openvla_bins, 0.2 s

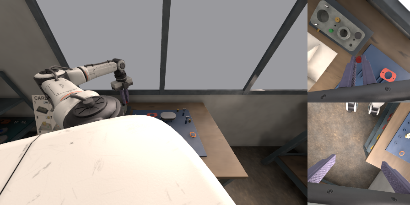R 347 102 138, 0 79 62, -34 -58 74, 128. L -199 -9 742, 0 79 61, 69 -44 57, 15. Base. Head 70 38. Camera 588, 0 -79 -61

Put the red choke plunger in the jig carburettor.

128 128 128 128 128 128 255 105 130 134 128 129 129 20 128 128 128 128 128
